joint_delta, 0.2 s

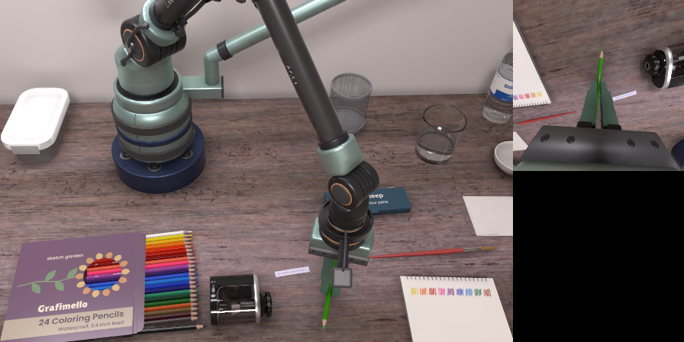R joints -42 38 103 39 -121, 313 285 32, 0 0 -100, -29 -96 0, 6. Camera 728 145 726, -69 4 -72, 5 100 1

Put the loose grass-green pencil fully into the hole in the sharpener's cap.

R506497489514669494
